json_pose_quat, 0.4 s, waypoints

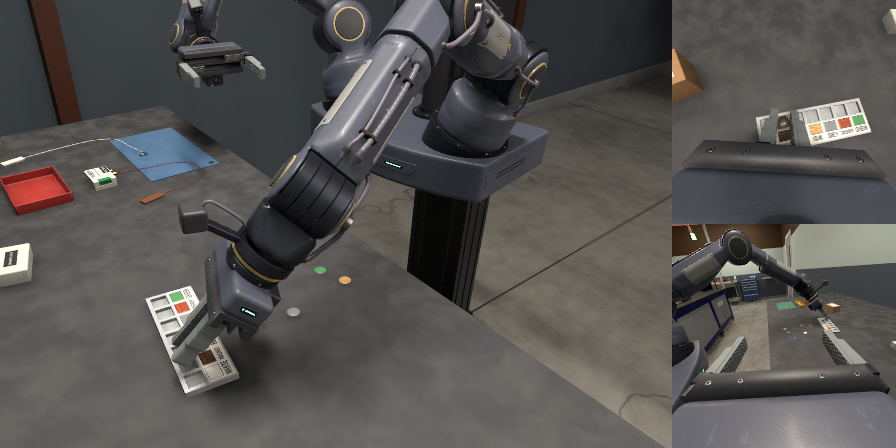R 412 -141 186, 28 96 -7, 96 -28 0, 110. L 762 239 34, 54 -34 -77, -53 -85 0, 16. Camera 972 663 461, -62 -59 -51, -70 72 2
{"right": {"position": [0.412, -0.141, 0.186], "rotation": [0.409, -0.585, -0.440, -0.546], "gripper": 0.110}, "left": {"position": [0.762, 0.239, 0.034], "rotation": [0.093, 0.905, -0.257, 0.327], "gripper": 0.016}}

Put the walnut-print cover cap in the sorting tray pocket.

{"left": {"position": [0.763, 0.240, 0.025], "rotation": [0.095, 0.904, -0.256, 0.329], "gripper": 0.013}}
